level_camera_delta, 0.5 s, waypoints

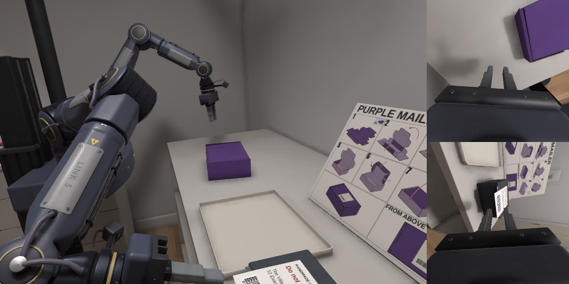R -28 290 282, 91 37 19, 37 -93 7, 26. L -20 222 1179, 9 100 0, -39 3 -92, 22. Base. Camera 387, -2 28 96, 100 8 0

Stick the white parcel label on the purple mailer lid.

R541517506500500500500 L500500500 B500500500
